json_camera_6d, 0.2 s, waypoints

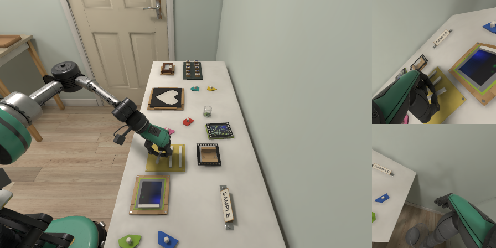R -164 262 254, -1 74 68, 95 21 -21, 96, tips 15 -12 123, 21 106 124, 4 106 125, -13 107 122, -28 104 102. L -96 120 734, -1 72 69, -99 -12 11, 0, tips 17 -36 106, 19 -55 108, 7 -44 66, -10 -41 59, -22 -40 54. Base. Camera 1410, 1 -73 -68
{"right": {"position": [-0.164, 0.262, 0.254], "rotation": [0.299, -0.642, 0.706, 0.954, 0.211, -0.213], "gripper": 0.096, "thumb": [0.015, -0.012, 0.123], "index": [0.021, 0.106, 0.124], "middle": [0.004, 0.106, 0.125], "ring": [-0.013, 0.107, 0.122], "little": [-0.028, 0.104, 0.102]}, "left": {"position": [-0.096, 0.120, 0.734], "rotation": [-0.162, 0.679, -0.716, -0.987, -0.120, 0.109], "gripper": 0.000, "thumb": [0.017, -0.036, 0.106], "index": [0.019, -0.055, 0.108], "middle": [0.007, -0.044, 0.066], "ring": [-0.010, -0.041, 0.059], "little": [-0.022, -0.040, 0.054]}, "base": [0.000, 0.000, 0.000]}

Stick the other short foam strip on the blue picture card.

{"right": {"position": [-0.164, 0.262, 0.254], "rotation": [0.299, -0.642, 0.706, 0.954, 0.211, -0.213], "gripper": 0.096, "thumb": [0.015, -0.012, 0.123], "index": [0.021, 0.106, 0.124], "middle": [0.004, 0.106, 0.125], "ring": [-0.013, 0.107, 0.122], "little": [-0.028, 0.104, 0.102]}, "left": {"position": [-0.100, 0.131, 0.715], "rotation": [-0.394, 0.631, -0.668, -0.919, -0.277, 0.280], "gripper": 0.000, "thumb": [0.018, -0.038, 0.104], "index": [0.019, -0.053, 0.106], "middle": [0.007, -0.045, 0.066], "ring": [-0.010, -0.041, 0.059], "little": [-0.021, -0.040, 0.054]}, "base": [0.000, 0.000, 0.000]}
